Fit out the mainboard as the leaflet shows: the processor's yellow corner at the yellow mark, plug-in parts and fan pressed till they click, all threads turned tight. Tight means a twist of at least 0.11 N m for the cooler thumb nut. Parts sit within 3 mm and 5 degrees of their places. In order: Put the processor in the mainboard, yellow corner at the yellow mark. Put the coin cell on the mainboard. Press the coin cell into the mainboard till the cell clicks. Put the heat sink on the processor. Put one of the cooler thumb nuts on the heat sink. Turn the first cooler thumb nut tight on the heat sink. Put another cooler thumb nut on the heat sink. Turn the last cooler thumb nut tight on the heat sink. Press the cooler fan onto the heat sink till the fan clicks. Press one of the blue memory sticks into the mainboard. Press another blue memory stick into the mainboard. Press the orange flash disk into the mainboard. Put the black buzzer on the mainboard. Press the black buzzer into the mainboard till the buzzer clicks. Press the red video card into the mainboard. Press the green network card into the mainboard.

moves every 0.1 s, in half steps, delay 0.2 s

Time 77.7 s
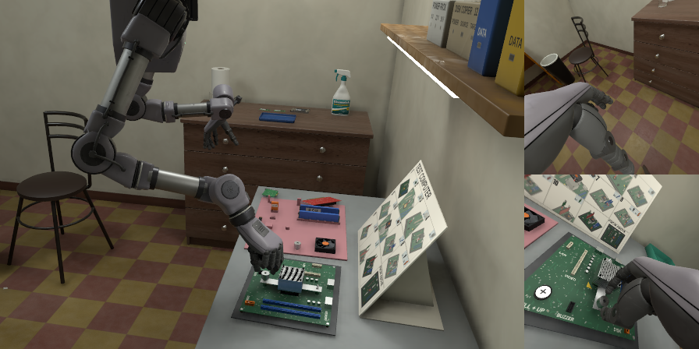C522 R514658496499600499598500479012t515527624i522566625m505544574r489540566l473538559e413584495 L476640684538592507576473441096t515512623i526395624m505394625r484394622l460398603e400594639

R504498501502398500500
R504498501502398500500
R502498500502396500500
R503498503504392501500
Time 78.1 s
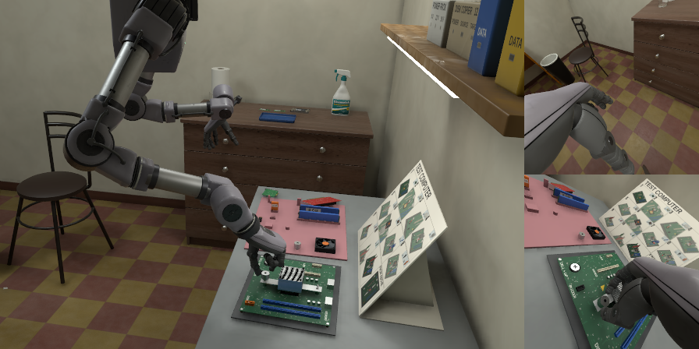C522 R514658496500600498586501552012t515527624i522566625m505544574r489540566l473538559e423573475 L476640684538592507576473441096t515512623i526395624m505394625r484394622l460398603e400594639

R503498505504384501500
R503502505503384503500
R500508506501382502500
R500510506501384502500
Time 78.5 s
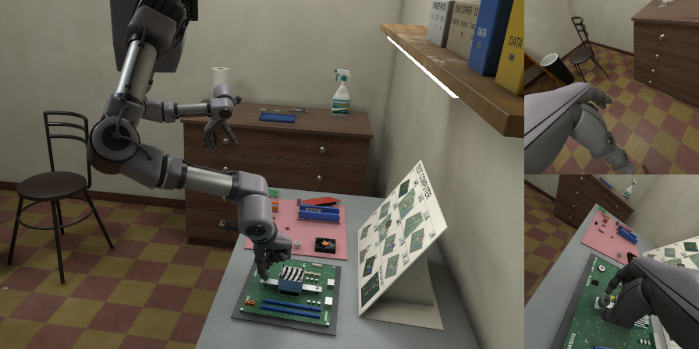C522 R514658496501600499525501597012t515527624i522566625m505544574r489540566l473538559e440577475 L476640684538592507576473441096t515512623i526395624m505394625r484394622l460398603e400594639

R501510504501392502500
R501508502501414504500
R500506502499442504500
R498504501499470504500
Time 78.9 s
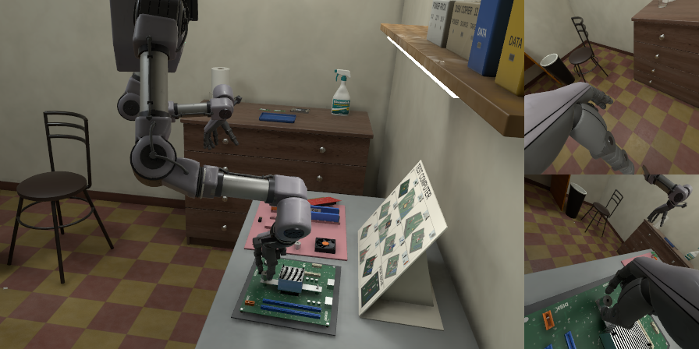C522 R515661497502600501449500586012t515527624i522566625m505544574r489540566l473538559e455588490 L476640684538592507576473441096t515512623i526395624m505394625r484394622l460398603e400594639

R498502500500490502500
hold
hold
Rt500502500i500498500
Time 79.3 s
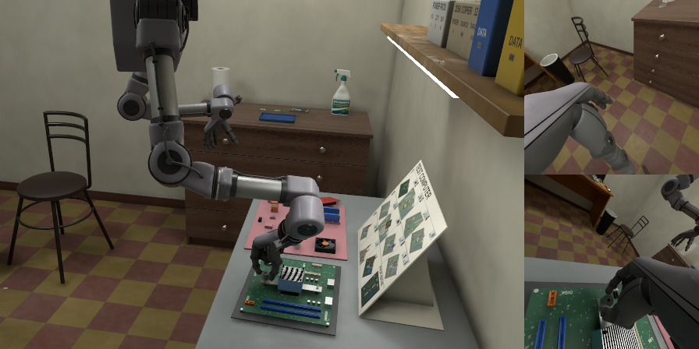C522 R514661497500600501433500575012t515527624i522566625m505544574r489540566l473538559e458590494 L476640684538592507576473441096t515512623i526395624m505394625r484394622l460398603e400594639

R502500500498502500500t500504500i500496500
Rt500504500
R500500500500502500500t500504500i500496500
R500500500500502500500t500504500i500501500
R500500500500506500500t501503499i500497499
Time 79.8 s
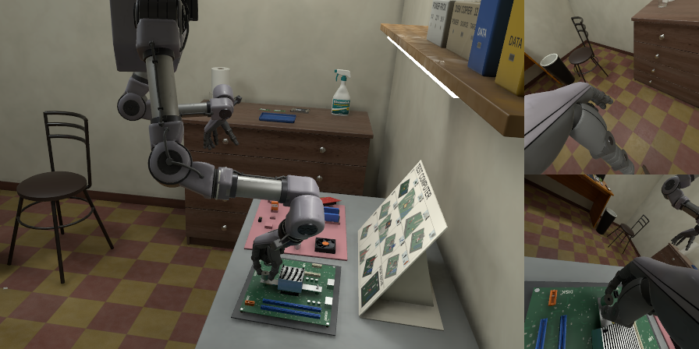C522 R514661497500600500434500575008t515530624i522563626m505544574r489540566l473538559e458590494 L476640684538592507576473441096t515512623i526395624m505394625r484394622l460398603e400594639

R500500500500520500500t501507498i499491497m500500498r500500498l500500498
R498500500500538500500t501512496i499485495m500500497r500500497
R499500498500562500500t501513496m500500497l500500497
R500500498500580500500t503513496m500500497r500500497
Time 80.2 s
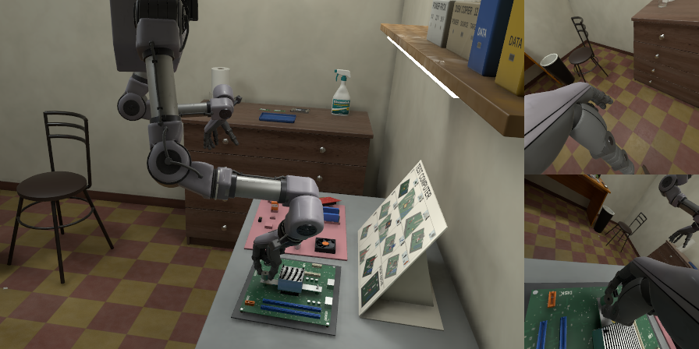C522 R515661497500600500442500581006t515532624i522561625m505544573r489540565l473538558e456589490 L476640684538592507576473441096t515512623i526395624m505394625r484394622l460398603e400594639

R501500496502590500500m500500497r500500497l500500498
R501500496502590499500m500500497l500500498
R501500496500592498500m500500497r500500497l500500498
R500500498500590500500
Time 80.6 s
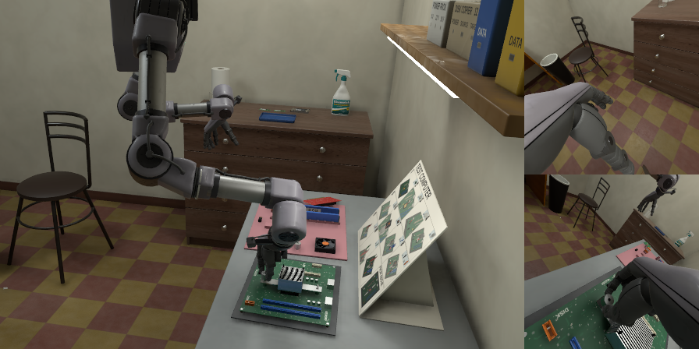C522 R515662497499600500494500600005t514532624i522561625m505544569r489540561l473538556e444581479 L476640684538592507576473441096t515512623i526395624m505394625r484394622l460398603e400594639

R499500498500592500500m500500497r500501497l500501498
R499500496500590498500
R499500496499592498500m500500497r500501498l500501498
R499500498499590498500
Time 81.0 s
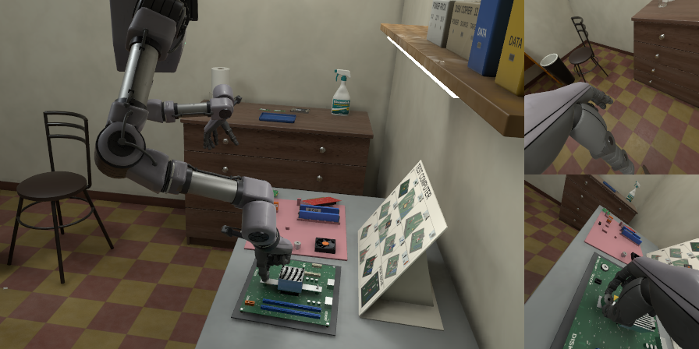C522 R514662497499600500556501583005t514533624i522561625m505544566r488541558l473538553e431575474 L476640684538592507576473441096t515512623i526395624m505394625r484394622l460398603e400594639

R499500498499592498500
R499500498499590498500i499486495m500501499r500501499l500501499
R499500498498590500500
R499500498498592500500
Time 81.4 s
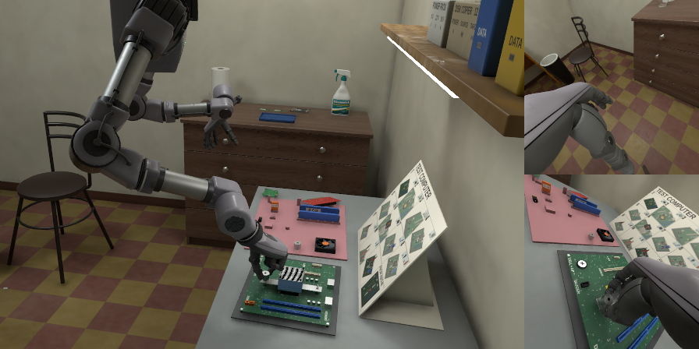C522 R514662496499600501594501533005t514533624i522561625m505544563r488542556l473539552e417580486 L476640684538592507576473441096t515512623i526395624m505394625r484394622l460398603e400594639

R499500498498592500500
R498500500498592500500
R499500498498590500500
R499500498498590500500
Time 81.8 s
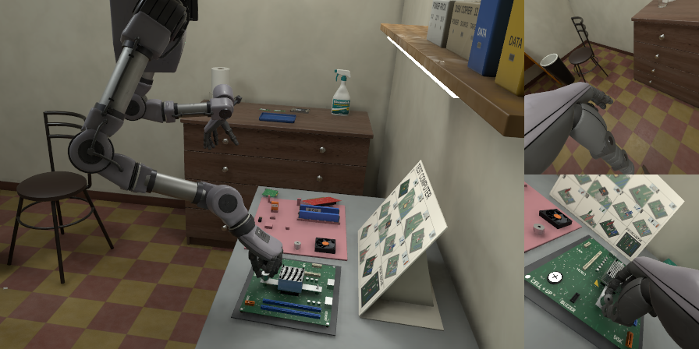C522 R514662496499600501595501469005t515532624i522561625m505545563r488543556l472540551e413589505 L476640684538592507576473441096t515512623i526395624m505394625r484394622l460398603e400594639

R498500500498590500500
R498500500498592501500
R498500500498592501500
R498500500498590501500
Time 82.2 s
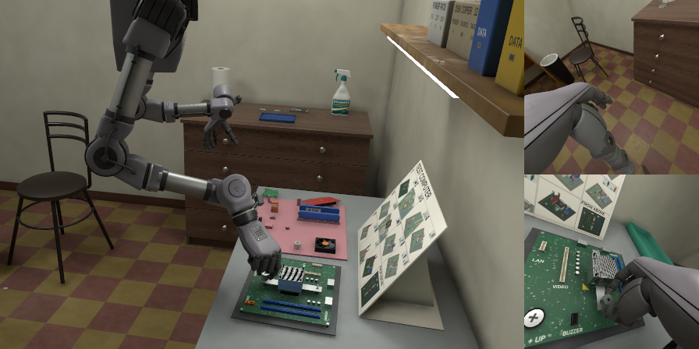C522 R513662496500600501558500418006t515532624i522560625m505545563r488543556l472540551e420596520 L476640684538592507576473441096t515512623i526395624m505394625r484394622l460398603e400594639

R498500500500588502500
R500500500500590502500
R500500500500592502500
R500500502500586502500t504514496i499489496l500501500
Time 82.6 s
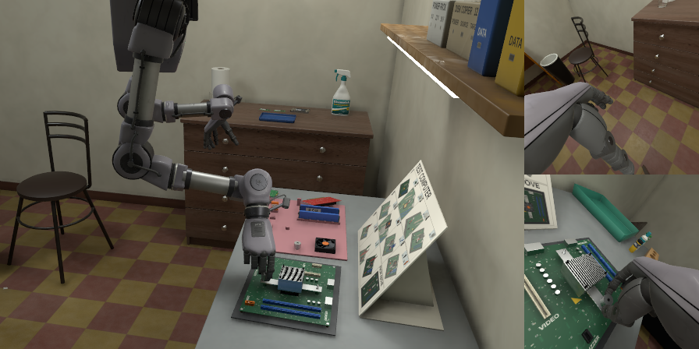C522 R513662497500600500497500400006t514531624i522560625m505545563r488543556l472540551e435600528 L476640684538592507576473441096t515512623i526395624m505394625r484394622l460398603e400594639

R500500500500574502500
R500500500500552502500
R500500500500528500500
hold
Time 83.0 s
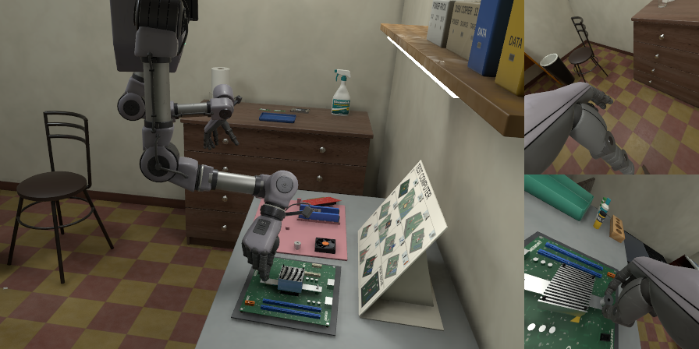C522 R513662497500600500444500417006t514531624i522560625m505545563r488543556l472540551e448601527 L476640684538592507576473441096t515512623i526395624m505394625r484394622l460398603e400594639

R499500498502502500500
hold
hold
Rt503511497i499491497
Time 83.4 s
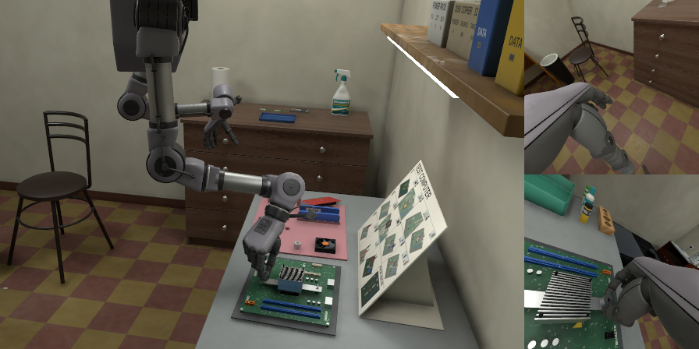C522 R513662497500600500437500422006t514531624i522560625m505545563r488543556l472540551e449601527 L476640684538592507576473441096t515512623i526395624m505394625r484394622l460398603e400594639

Rt501504499i500497499
Rt500499500i500501500
R500500500
R500500500i500501500
Rt501500500i500501500
Rt500498500i500503500
Ri500502500
Rt500498500
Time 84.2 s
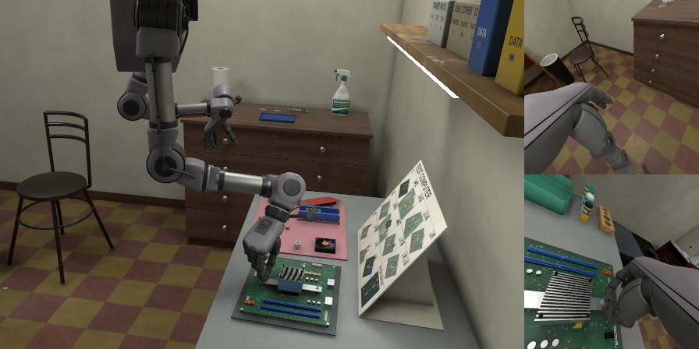C522 R513662497500600500437500422010t514529624i522562625m505545563r488543556l472540551e449601527 L476640684538592507576473441096t515512623i526395624m505394625r484394622l460398603e400594639

Ri500501500m500499503r500499503l500499502
R500498500500496500500t501500500i500502500m500499507r500498506l501498505
R500494500500476500500t501500500m500499508r500498508l501497506
R500490500500452500500m500500506l500498505
R499488498500422500500m500500505r500499504l500499504
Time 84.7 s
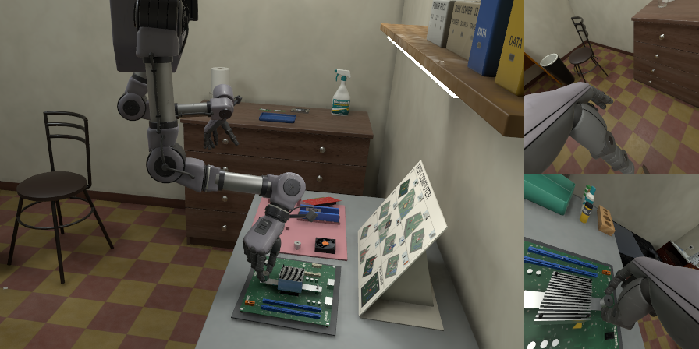C522 R513661497500600500439500421012t514527624i522565625m505543567r488541560l473539554e448601527 L476640684538592507576473441096t515512623i526395624m505394625r484394622l460398603e400594639

R499488496500398500500
R497490495499386498500r500500502
R499492498500384498500
R500494498500384498500
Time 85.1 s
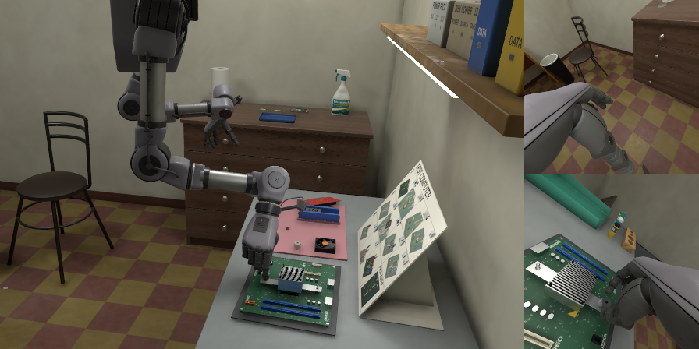C522 R513659497499600500494500400012t515527624i522566625m505543574r489540565l473537559e431599526 L476640684538592507576473441096t515512623i526395624m505394625r484394622l460398603e400594639

R503496497500382498500
R503500497500384498500
R502500499502386499500
R504498499502384499500
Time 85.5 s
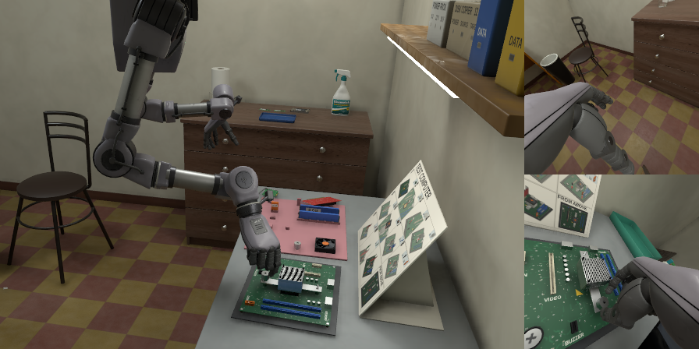C522 R513658496499600499569500428013t515527624i522566625m505543574r489540566l473537559e415592512 L476640684538592507576473441096t515512623i526395624m505394625r484394622l460398603e400594639

R504498499502384499500
R504498499502388499500
R504498501502394499500
R504500501504398499500
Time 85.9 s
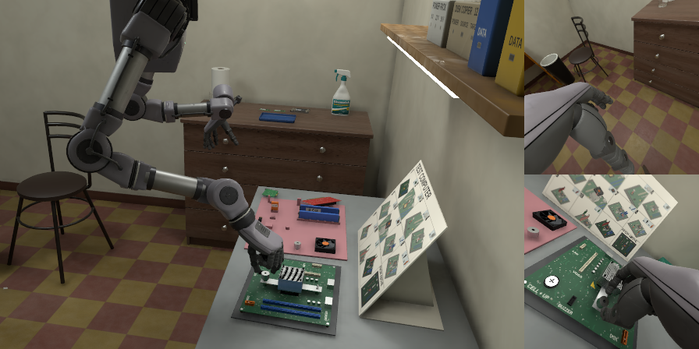C522 R514658496499600499600501501013t515527624i522566625m505543574r489540566l473537559e414581489 L476640684538592506576473441096t515512623i526395624m505394625r484394622l460398603e400594639

R502500500504398501500
R502498500502396500500
R503496503502390500500
R502498507503386503500
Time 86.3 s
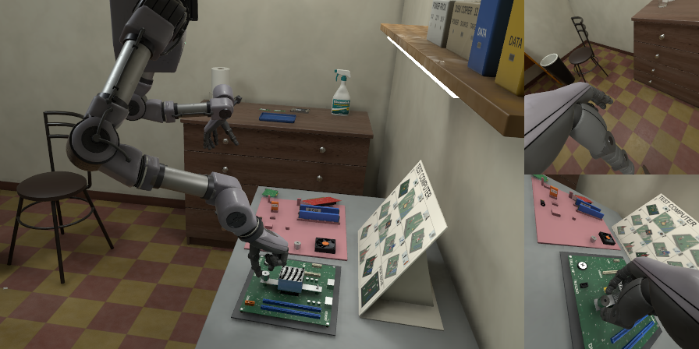C522 R514659496500600499574501568013t515527624i522566625m505543574r489540566l473537559e428572473 L476640684538592507576473441096t515512623i526395624m505394625r484394622l460398603e400594639

R502502507503382503500
R501508504503382503500
R501510504501384502500
R501508504501394502500
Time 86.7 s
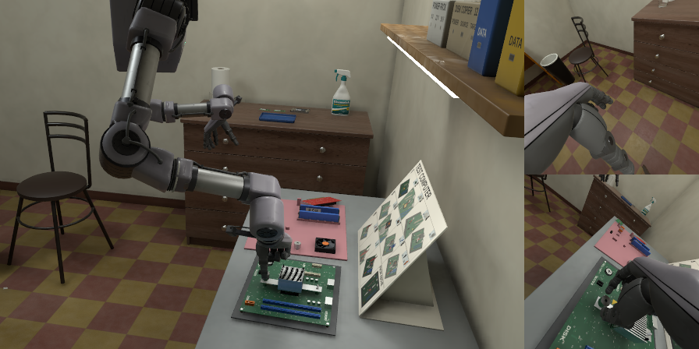C522 R515659497501600499502501600013t515527624i522566625m505543574r489540566l473537559e445581479 L476640684538592507576473441096t515512623i526395624m505394625r484394622l460398603e400594639

R501508504501414502500
R498508501499446504500
R498504501497474503500
hold
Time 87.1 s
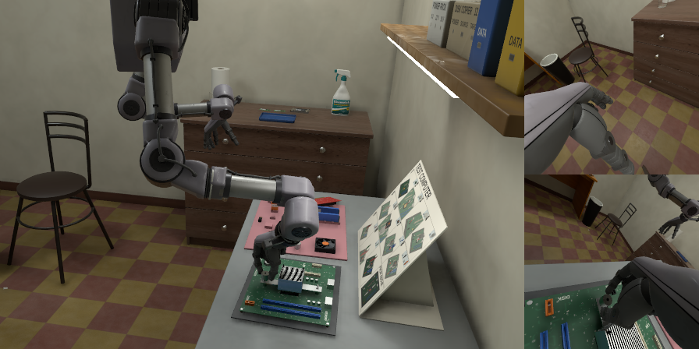C522 R515661497501600501439500579013t515527624i522566625m505543574r489540566l473537559e457590492 L476640684538592507576473441096t515512623i526395624m505394625r484394622l460398603e400594639

hold
hold
Rt500503500i500499500
Rt500504500i500497500
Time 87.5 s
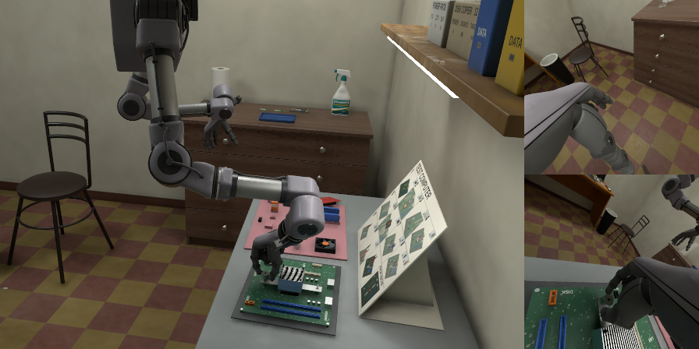C522 R514661497500600500434500575012t515527624i522566625m505543574r489540566l473537559e458590494 L476640684538592507576473441096t515512623i526395624m505394625r484394622l460398603e400594639

R500500498500502500500t500504500
Rt500504500i500497500
R500500500500502500500t500504500i500496500
R500500500500506500500t500501500i500499500
R500500500500520500500t501505499i500496499m500500499r500500499l500500499
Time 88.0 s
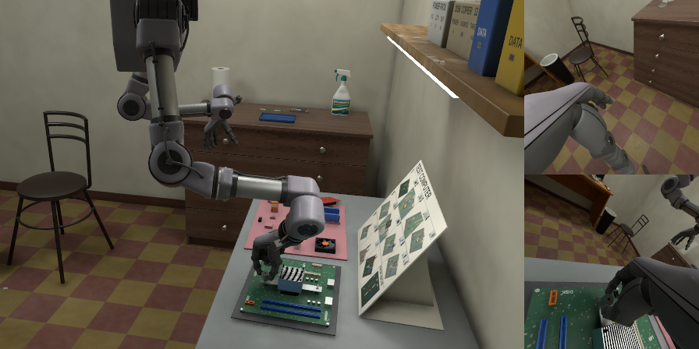C522 R514661497500600500434500576007t515531624i522563625m505543574r489540566l473537559e458590494 L476640684538592507576473441096t515512623i526395624m505394625r484394622l460398603e400594639

R500500500500538500500t501509497i499491497m500500497r500500497l500500498
R500502498500562500500t501512496i499488496l500500497
R500500498500580500500m500500497r500500497
R500500498502590499500t503514496i499487495m500500497r500500497l500500498
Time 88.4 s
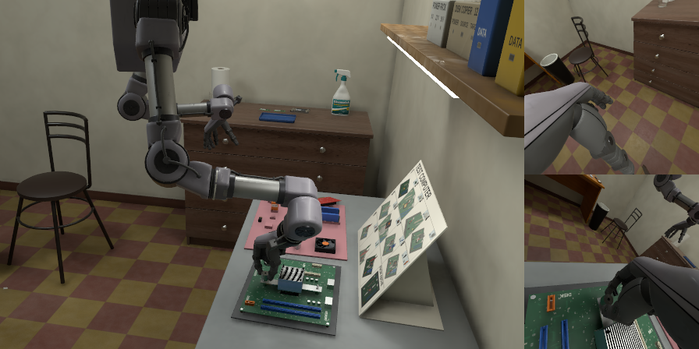C522 R515662497500600499450500587006t514532624i522562625m505543572r489540564l473537558e454587488 L476640684538592507576473441096t515512623i526395624m505394625r484394622l460398603e400594639

R500500498502592499500m500500497l500500498
R500500498500590498500m500500497r500500497l500500498
R500500498500590498500m500500497r500501497l500500498
R500500498500590498500
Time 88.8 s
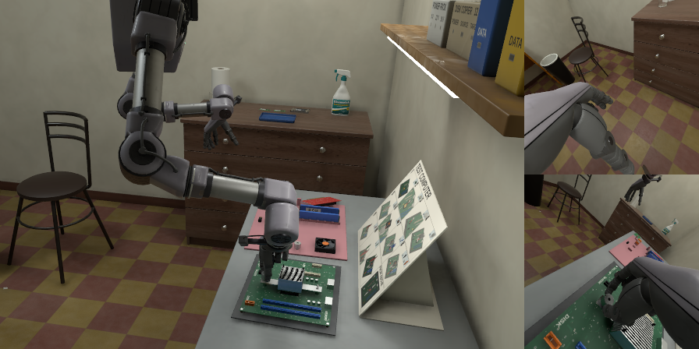C522 R515662497499600500511500599004t513533624i522561625m505544568r489540561l473537555e441579477 L476640684538592506576473441096t515512623i526395624m505394625r484394622l460398603e400594639

R501500496500590500500t504512496i499489496m500500497r500501497l500501498
R499500496500592500500t504510497i499490497r500501498
R499500498499590498500t503508498i499491497m500501498r500501498
R499500498499590498500t503509497i499488496m500501498r500501499l500501499
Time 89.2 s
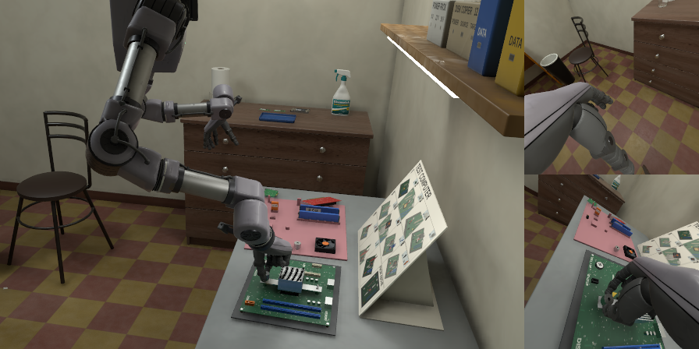C522 R514662496499600500568501573004t514533624i522562625m505544565r488541557l473538553e427575476 L476640684538592507576473441096t515512623i526395624m505394625r484394622l460398603e400594639

R500500498499590498500t502511497i499487496r500501499
R500500498498590500500t503513496i499486495m500501499l500501499
R499500498498590500500l500501499
R499500498498594500500l500501499
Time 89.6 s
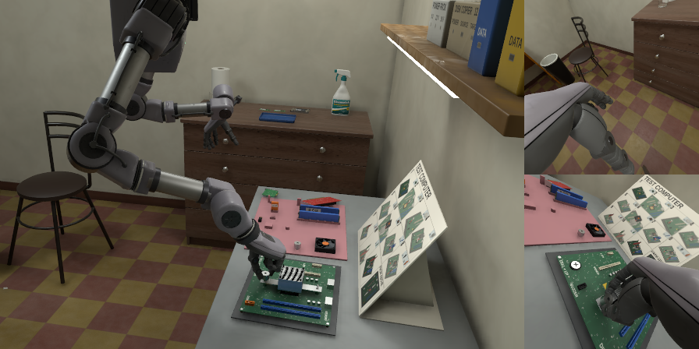C522 R514662496500600500598500518005t515533624i522561625m505545563r488543556l473539552e415582491 L476640684538592507576473441096t515512623i526395624m505394625r484394622l460398603e400594639

R499500498498592500500
R499500498498590500500t503512496i499488496
R499500498498592500500t503511497i499490497
R499500498498590500500t502507498i499494498
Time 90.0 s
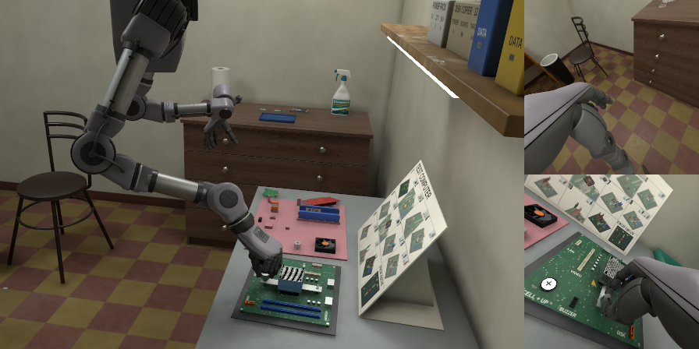C522 R514662496500600501589501454006t515533624i522561625m505545562r488543555l472540551e414591509 L476640684538592507576473441096t515512623i526395624m505394625r484394622l460398603e400594639

R500500500498592500500t502506499i500495499m500500501r500500501
R500500500498590501500t502508498i500494498l500500501
R500500500500588502500t502510498i499493498
R500500500500588502500t502512497i499491497
